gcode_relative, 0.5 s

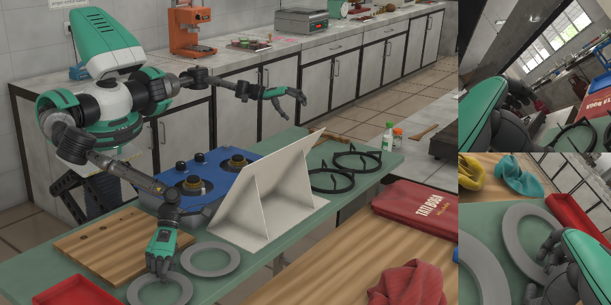R 714 -325 -1, 7 -11 -99, 50 -86 13, 22, tips 16 21 106, 17 72 108, 6 44 74, -10 40 66, -22 39 60. L 544 515 226, 64 31 -71, -63 -33 -71, 73, tips 15 -3 125, 21 -91 126, 4 -91 125, -12 -91 122, -27 -91 108. Base. Camera 1598 -1089 872, -60 69 -40, 76 65 0

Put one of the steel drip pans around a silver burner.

T1 G91 G1 X0.0 Y0.0 Z0.0 A0.0 B0.0 C0.0 S12.0
T1 M100 (thumb) 0.5 3.8 -0.8
T1 M100 (index) 0.9 -7.5 0.1
T2 G91 G1 X0.0 Y0.0 Z0.0 A0.0 B0.0 C0.0 S73.2
